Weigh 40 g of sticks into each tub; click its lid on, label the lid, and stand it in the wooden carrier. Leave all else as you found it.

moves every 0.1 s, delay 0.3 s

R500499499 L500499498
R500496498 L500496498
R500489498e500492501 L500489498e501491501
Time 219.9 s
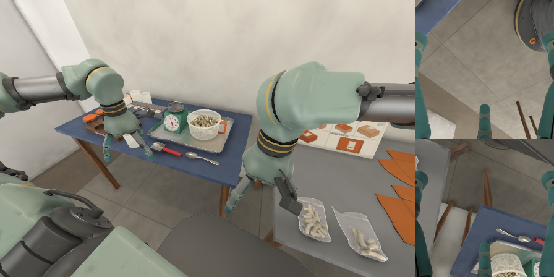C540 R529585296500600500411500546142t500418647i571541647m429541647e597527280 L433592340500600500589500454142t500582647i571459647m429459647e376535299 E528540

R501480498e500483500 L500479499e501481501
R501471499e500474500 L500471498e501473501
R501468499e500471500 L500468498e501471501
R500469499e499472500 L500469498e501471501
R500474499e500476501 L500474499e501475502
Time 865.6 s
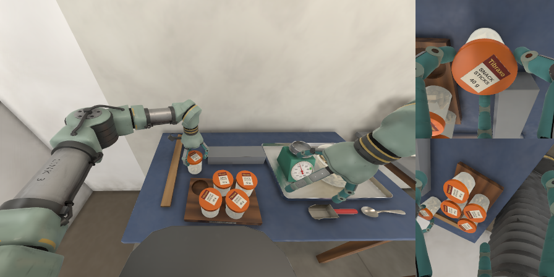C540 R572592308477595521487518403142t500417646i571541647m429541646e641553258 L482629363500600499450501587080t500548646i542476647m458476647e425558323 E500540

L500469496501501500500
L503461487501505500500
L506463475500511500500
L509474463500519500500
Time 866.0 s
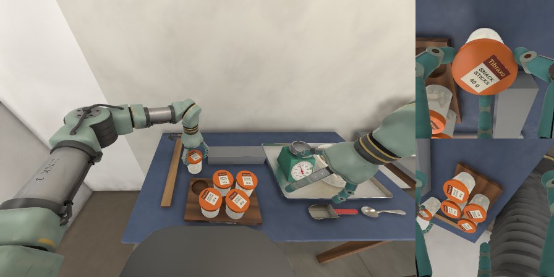C540 R572592308477595521487518403142t500417646i571541647m429541646e641553258 L482626363500600499450501587079t500547646i541477647m459477646e425558322 E500540

L510486456500526500500
L512497450500531500500
L513502447499532501500
L512504449499530501500
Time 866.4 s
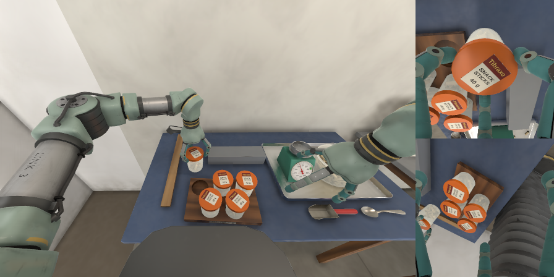C540 R572592308477595521487518403142t500417646i571541647m429541646e641553258 L485615355500600500463500593079t500547646i541477647m459477646e423549321 E500540

L510503457499525500500
L506502472500516500500
Li487508498
hold
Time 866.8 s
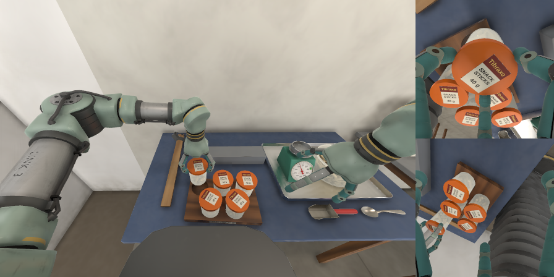C540 R572592308477595521487518403142t500417646i571541647m429541646e641553258 L489616338499600500499500600079t500547646i541477647m459477646e422547321 E500540

hold
L499498499
hold
L499502498
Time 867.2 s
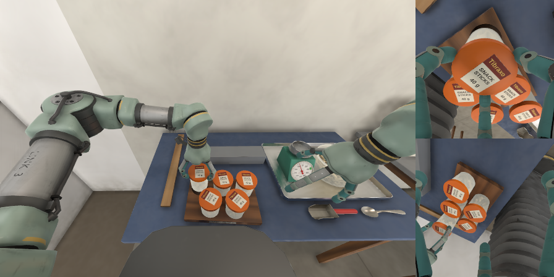C540 R572592308477595521487518403142t500417646i571541647m429541646e641553258 L491617333499600500509500600079t500547646i541477647m459477646e422547321 E500540

L500508499500500499500
L500514499
L499517500
L499518500
L499521499
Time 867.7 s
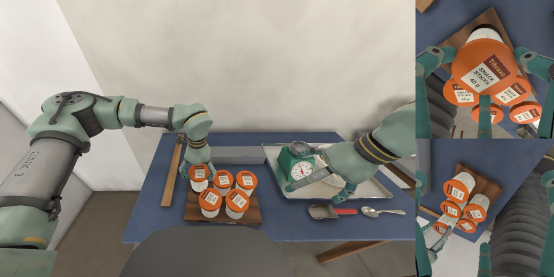C540 R572592308477595521487518403142t500417646i571541647m429541646e641553258 L491618333499600500509500600079t500547646i541477647m459477646e422548321 E500540

L499518498
L499511498
hold
hold
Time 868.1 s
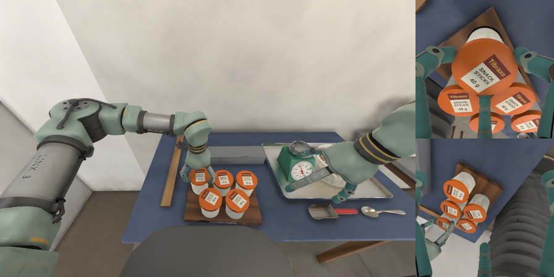C540 R572592308477595521487518403142t500417646i571541647m429541646e641553258 L491624333500600500509500600079t500547646i541477647m459477646e422552322 E500540

Lt500492499i490506498m510505499
Lt500497500i497502500m503502500
Lt500501500i501500500m499500500
L499499499t500502500i502499500m498499500
Lt500503500i502498500m497499500
Lt500504500i503498500m496498500
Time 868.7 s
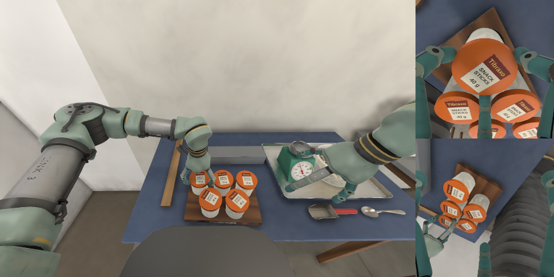C540 R572592308477595521487518403142t500417646i571541647m429541646e641553258 L491627333500600500509500600081t500549647i543477647m458476646e422555322 E500540

Lt500512500i510494500m490494500
Lt500517500i515491500m485491500
hold
hold
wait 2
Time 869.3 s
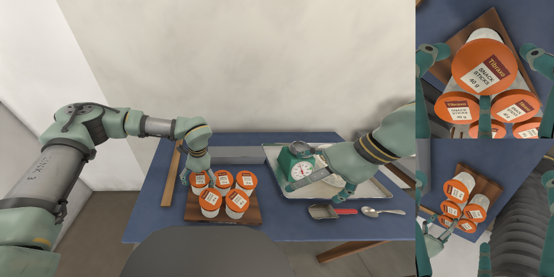C540 R572592308477595521487518403142t500417646i571541647m429541646e641553258 L491627333500600500509500600102t500560647i551471647m449471647e422555322 E500540

hold
hold
L499496499
L499485499
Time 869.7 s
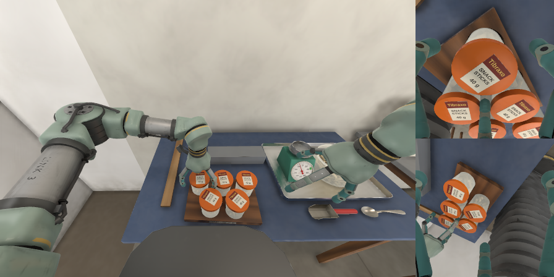C540 R572592308477595521487518403142t500417646i571541647m429541646e641553258 L491627333500600500509500600119t500568647i559467647m441467647e422555322 E500540

L497471499
L489458497
L479450495
L470448493
L463449491
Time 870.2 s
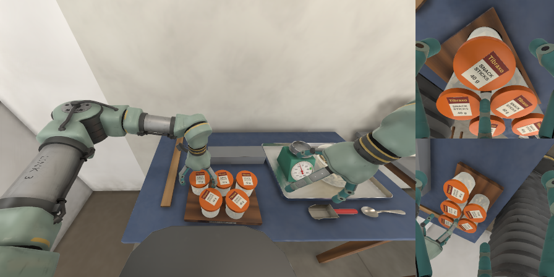C540 R572592308477595521487518403142t500417646i571541647m429541646e641553258 L491624333500600500509500600119t500568647i559467647m441466647e422552321 E500540

L460452491
L459454491
L463459492
L469465492
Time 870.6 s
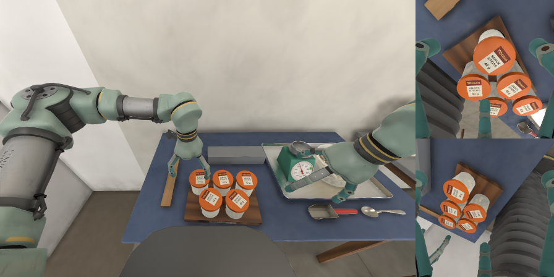C540 R572592308477595521487518403142t500417646i571541647m429541646e641553258 L482607331500600500509500600119t500568647i559467647m441466647e413541317 E500540

L480477495
hold
hold
hold
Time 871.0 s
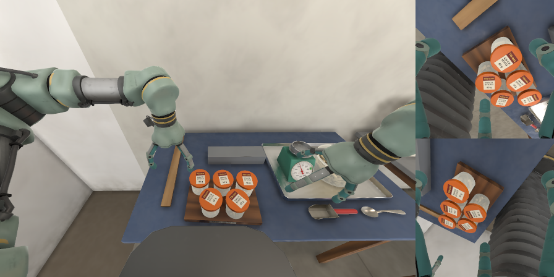C540 R572592308477595521487519403142t500417646i571541647m429541646e642553258 L470593329500600500509500600119t500568647i559467647m441466647e402532309 E500540

hold
hold
B499496502
B497488506
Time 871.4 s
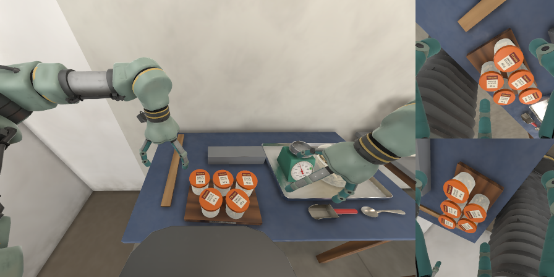C540 R572592308477595521487518403142t500417646i571541647m429541646e642553258 L468590329500600500509500600119t500568647i559467647m441466647e400531307 E500540

L500499498 B495479511
B493470516
B492462520
B490454523
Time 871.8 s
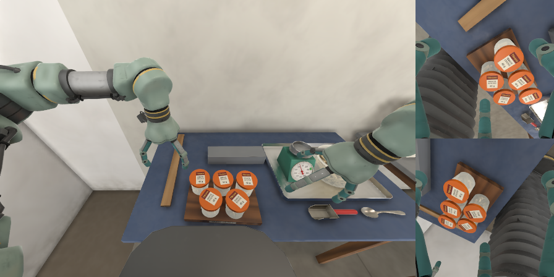C540 R572592308478595521487518403142t500417646i571541647m429541646e643553257 L468590328500600500509500600119t500568647i559467647m441466647e402531307 E500540

B489447527
B487441530
B487437533
B486433534
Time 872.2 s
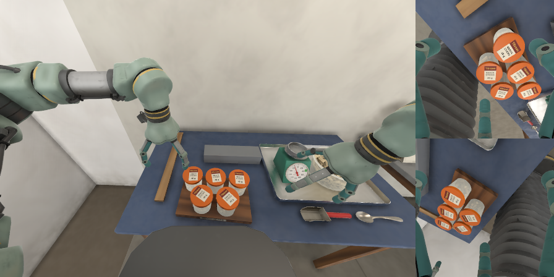C540 R572592308478595521487519403142t500417646i571541647m429541646e642553258 L468590328500600500509500600119t500568647i559467647m441466647e401531308 E500540

B486430536
B485428537
B485428537
B485429537
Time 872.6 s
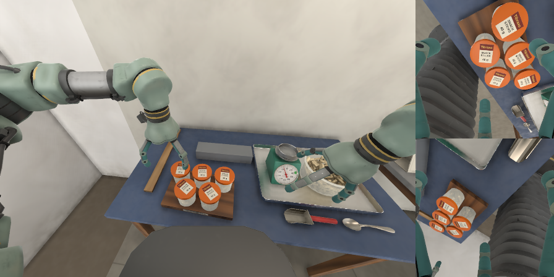C540 R572592308478595521487519403142t500417646i571541647m429541646e642553258 L468590328500600500509500600119t500568647i559467647m441466647e401531308 E500540

B486431536
B486434534
B487438532
B488444529
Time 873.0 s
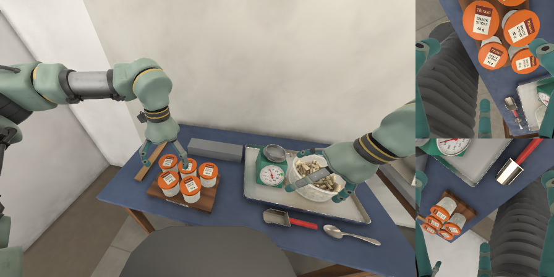C540 R572592309477595521487519403142t500417646i571541647m429541646e641553258 L468590329500600500509500600119t500568647i559467647m441466647e400531308 E500540

B490450526
B491457522
B492464519
B493473514
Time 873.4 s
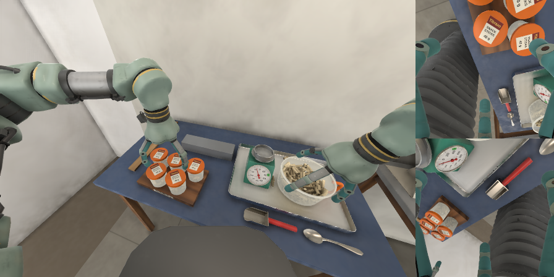C540 R572592309477595521487518403142t500417646i571541647m429541646e641553259 L467590329500600500509500600119t500568647i559467647m441466647e399531308 E500540

B495482510
B498491505
hold
hold
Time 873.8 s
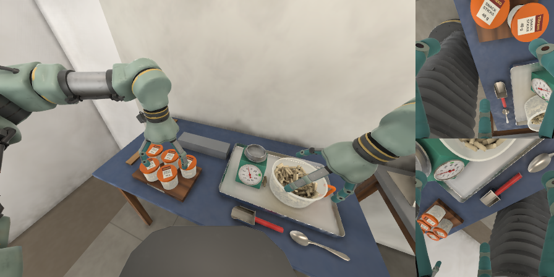C540 R571592309477595521487518403142t500417646i571541647m429541646e640553259 L467590329500600500509500600119t500568647i559467647m441466647e399531307 E500540

hold
hold
hold
Ri498499499m503498500
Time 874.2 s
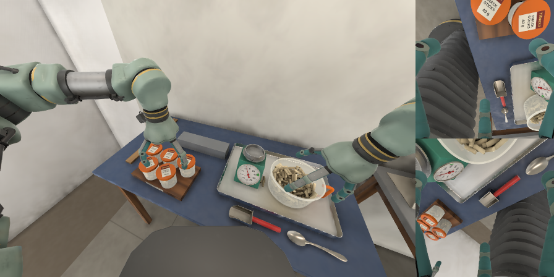C540 R571592309478595521487519403142t500417646i571541647m429541646e641553259 L467590329500600500509500600119t500568647i559467647m441466647e400531307 E500540

Ri487493504m514492504 L499499499
Ri480488506m520488506
Ri480488505m520488505
Ri480488503m520488503
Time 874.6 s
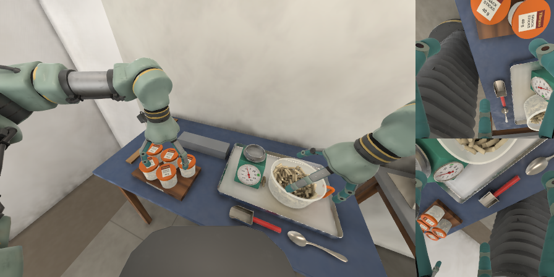C540 R572592308477595521487518403142t500417646i570541647m430541647e641553258 L468590328500600500509500600119t500568647i559467647m441466647e400531308 E500540

Ri485491500m516491500
Ri488493499m512493499
Ri491495498m509495498
Ri492495498m508496498
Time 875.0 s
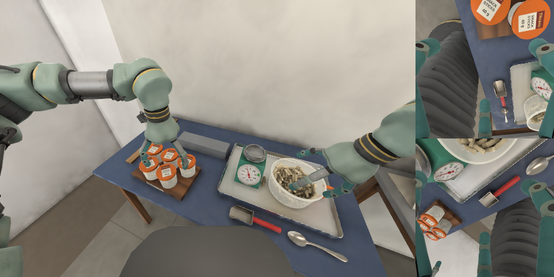C540 R572592308477595521487518403114t500418646i549528652m451528652e642553258 L468590328500600500509500600119t500568647i559467647m441466647e400531307 E500540

Ri493496497m507496497
Rt500499500i493496497m507496497
Rt500498500i494497497m505497497
hold
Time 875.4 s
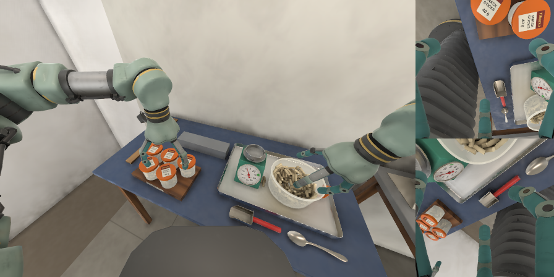C540 R572592308477595521487518403094t500418646i536521651m465520650e641553258 L468590328500600500509500600119t500568647i559467647m441466647e400531307 E500540

Rm502499499
hold
R498498499t500499500
R497498500
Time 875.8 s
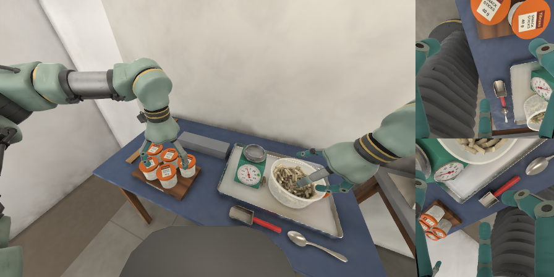C540 R572592308477595521487518403084t500415646i528516647m472516647e642553258 L468590328500600500509500600119t500568647i559467647m441466647e400531307 E500540

hold
Rt500501500
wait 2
R505504513500503498500
R511511529500507496500
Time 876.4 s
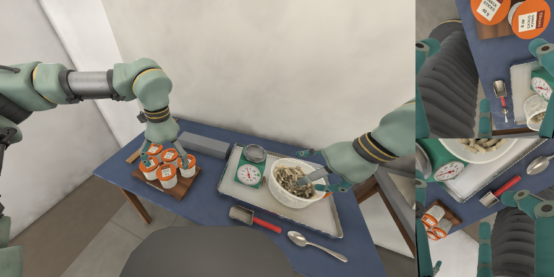C540 R572592309477595521487518403084t500415646i528516647m472516647e641553258 L468590328500600500509500600119t500568647i559467647m441466647e400531307 E500540

R518519549500511495500t500499500
R522523560500513493500
R525525567500514493500
R525526568501514492500
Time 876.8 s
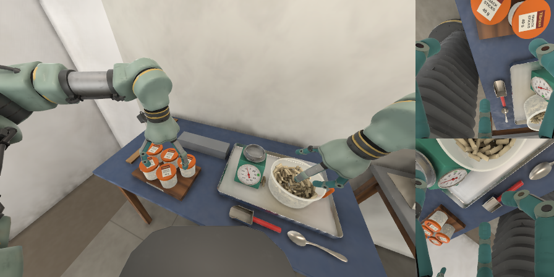C540 R574594315481596522483519403084t500415646i528516647m472516647e641553261 L468590328500600500509500600119t500568647i559467647m441466647e400531308 E500540

R526526569501515492500
R526526569501515491500e478502542
R526526569501515491500
R526526569501515491500
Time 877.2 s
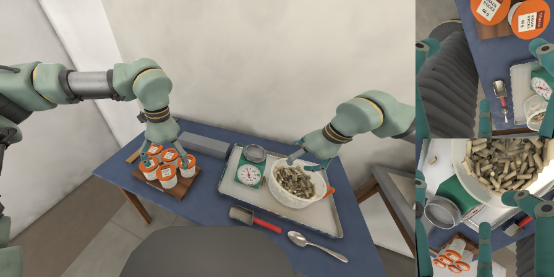C540 R583603337492597523470520407084t500414646i528516647m472516647e637555271 L468590328500600500509500600119t500568647i559467647m441466647e400531307 E500540

R525528568501516491500
R524532565501516492500
R519538552501512493500
R514543537501507496500
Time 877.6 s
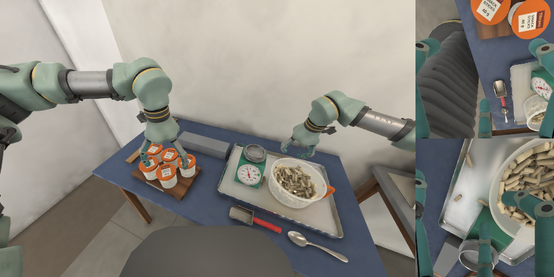C540 R592612361505597523456523413084t500414646i528516647m472516647e629556285 L468590328500600500509500600119t500568647i559467647m441466647e400530307 E500540

R507543519501503498500
R503538508
R500524501
R499511499
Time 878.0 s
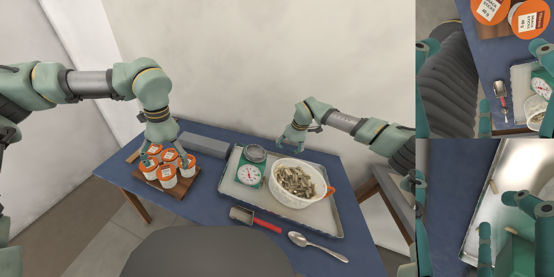C540 R599626378515596522447526420084t500414646i528516647m472516647e618561298 L468590328500600500509500600119t500568647i559467647m441466647e400530307 E500540

hold
hold
hold
Ri492495500m508495500
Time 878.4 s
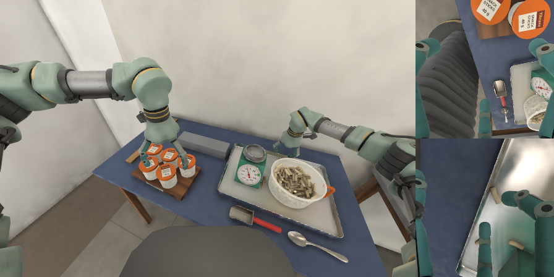C540 R599635379515596522446527420084t500414646i528516647m472516647e616567300 L468590328500600500509500600119t500568647i559467647m441466647e400530307 E500540

Ri490494500m510494500
hold
hold
hold
hold
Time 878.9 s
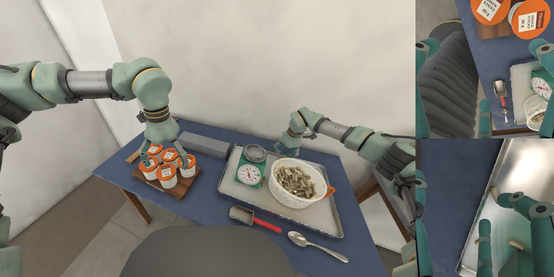C540 R599635379515596523446527420074t500414646i522512647m479512647e616567300 L468590328500600500509500600119t500568647i559467647m441466647e400530307 E500540

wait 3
R500508498500511500500
R500518497500521500500
R500526496499528501500 L499499499
R500525496499527501500
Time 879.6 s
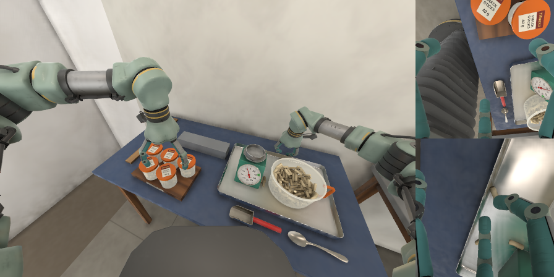C540 R599635379515596523446527420069t500414646i518511647m482510647e616567300 L468590328500600500509500600119t500568647i559467647m441466647e400530307 E500540

R500520497500519500500
R499514498
R499509498
R500507498500500500500
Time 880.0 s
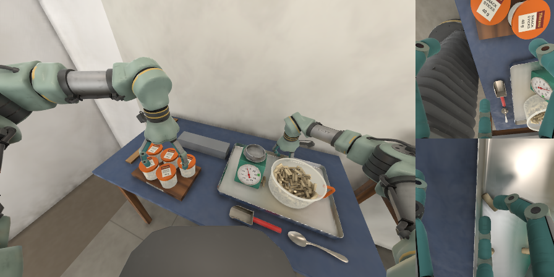C540 R600643378520597516425526439069t500414646i518511647m482510647e612571303 L468590328500600500509500600119t500568647i559467647m441466647e400530307 E500540

hold
R499502499
hold
Ri500501500m499501500
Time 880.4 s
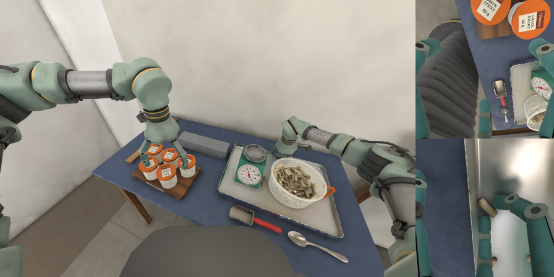C540 R600647378521596516422526443069t500414646i518510647m482510647e611574303 L468590328500600500509500600119t500568647i559467647m441466647e400530307 E500540

Rm499502500
R500501499i499502500m498503500
R500500499i499503500m498504500
Rm498504501
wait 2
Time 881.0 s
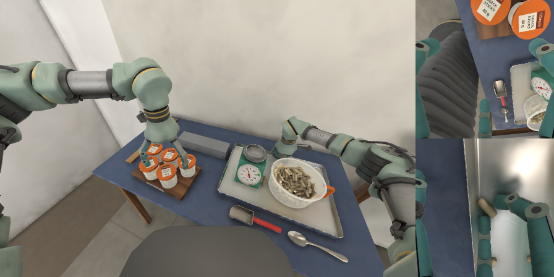C540 R600647378521596515422526443069t500414646i518510646m482510646e611574304 L468590328500600500509500600119t500568647i559467647m441466647e400531307 E500540

Ri492495501m508494501
hold
R499500499m507495501
Ri498499501m502499501
Ri497498500m503498500
Rm504498500
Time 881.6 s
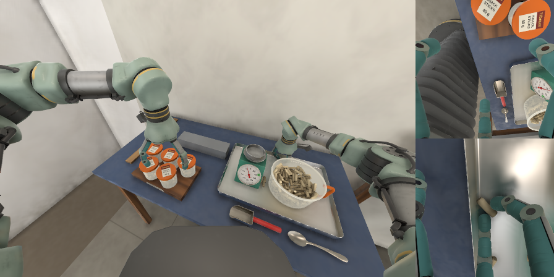C540 R600647378521597515422526443062t500414646i514508647m486507647e611574304 L468590328500600500509500600119t500568647i559467647m441466647e400530307 E500540

Rm505497500
hold
Rm504497499
Rm504497499
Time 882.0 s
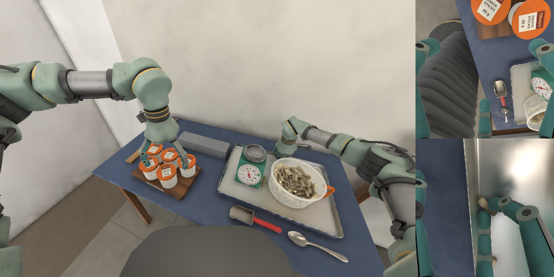C540 R600647378521597515422526443057t500414646i512506648m490505648e611574304 L468590328500600500509500600119t500568647i559467647m441466647e400530307 E500540

Rm505497499
hold
hold
Rm502499499
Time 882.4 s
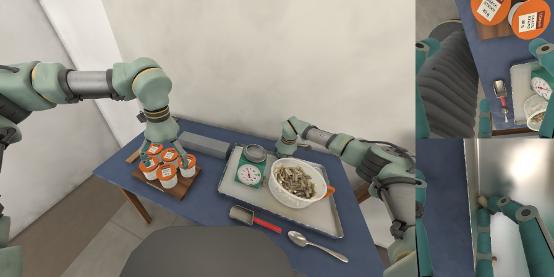C540 R600647378521597515422526443055t500414646i512506648m493503648e611574304 L468590328500600500509500600119t500568647i559467647m441466647e400531307 E500540

R500499499
R500496498
R499492498
R499489497i497499499
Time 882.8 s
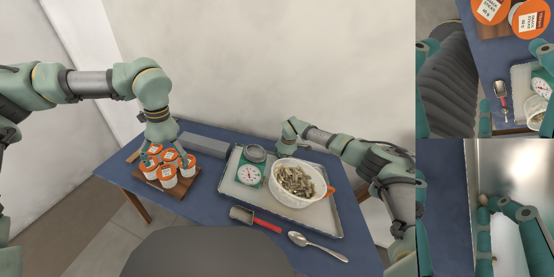C540 R600647378521597515422526443053t500414646i512506648m494501648e611574304 L468590328500600500509500600119t500568647i559467647m441466647e400531307 E500540

R498486497501500500500
R498483496
R498479496m501500500
R498476496
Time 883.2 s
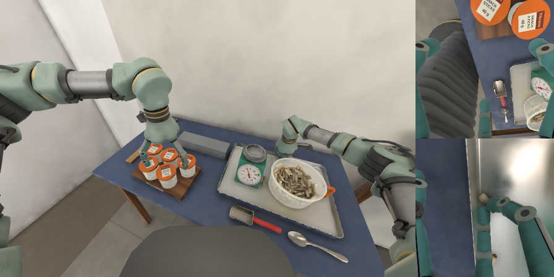C540 R600645377521596515422526443052t500414646i510505648m495501647e611573303 L468590328500600500509500600119t500568647i559467647m441466647e400530307 E500540

R498477496
R498483497
hold
hold
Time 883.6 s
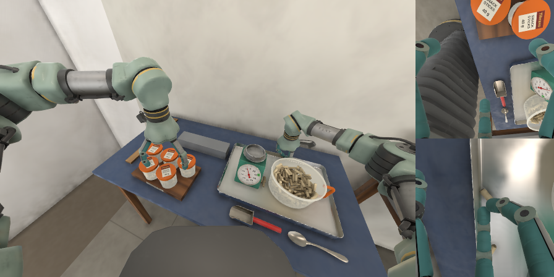C540 R599638377521596516422527443051t500414646i510505647m495501647e613570302 L468590328500600500509500600119t500568647i559467647m441466647e400530307 E500540

hold
Ri503502499m497503499
Ri507505499m492506500
Ri508505499
Rm492505500
